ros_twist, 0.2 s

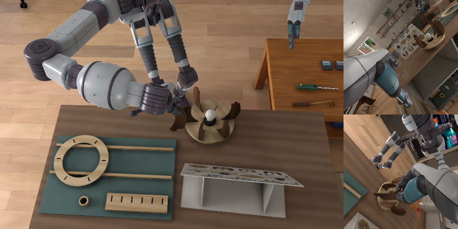R 655 -199 305, 22 33 -92, -92 38 -8, 0, tips 21 47 152, 33 67 155, 9 67 154. L 501 435 235, 37 -6 -93, -70 63 -32, 83, tips 21 14 152, 22 -125 154, 8 -54 93. Base. Camera 1276 -447 1394, -48 17 -86, 40 91 -4

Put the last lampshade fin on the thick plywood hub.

right_twist: {linear: {x: -0.072, y: 0.176, z: 0.017}, angular: {x: -0.06, y: 0.03, z: 0.72}}
right_gripper: {position: 0.000}
right_thumb: {thumb_x: 0.000, thumb_y: 0.000, thumb_z: 0.000}
right_index: {index_x: 0.000, index_y: 0.000, index_z: 0.000}
right_middle: {middle_x: 0.000, middle_y: 0.000, middle_z: 0.000}
left_twist: {linear: {x: 0.000, y: 0.000, z: 0.000}, angular: {x: 0.00, y: 0.00, z: 0.00}}
left_gripper: {position: 0.083}
left_thumb: {thumb_x: 0.000, thumb_y: 0.000, thumb_z: 0.000}
left_index: {index_x: 0.000, index_y: 0.000, index_z: 0.000}
left_middle: {middle_x: 0.000, middle_y: 0.000, middle_z: 0.000}
cmd_vel: {linear: {x: 0.000, y: 0.000}, angular: {z: 0.00}}
